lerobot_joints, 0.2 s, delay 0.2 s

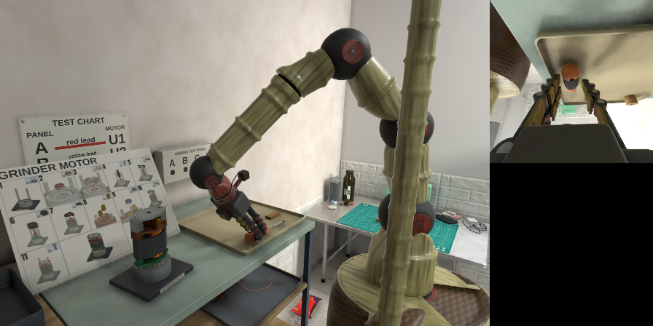R joints -50 6 27 103 -30 75 -32, 379 210 45, 10 -65 -76, 99 15 0, 43. Torso joints 60. Camera -244 781 440, 74 -64 -22, -65 -76 0
{"j1.pos": -50.5, "j2.pos": 6.4, "j3.pos": 27.0, "j4.pos": 102.7, "j5.pos": -30.4, "j6.pos": 75.5, "j7.pos": -31.9, "grip.pos": 32, "t1.pos": 60.0}

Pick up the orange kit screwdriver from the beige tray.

{"j1.pos": -50.1, "j2.pos": 6.7, "j3.pos": 27.8, "j4.pos": 103.3, "j5.pos": -30.8, "j6.pos": 73.8, "j7.pos": -31.3, "grip.pos": 32, "t1.pos": 60.0}
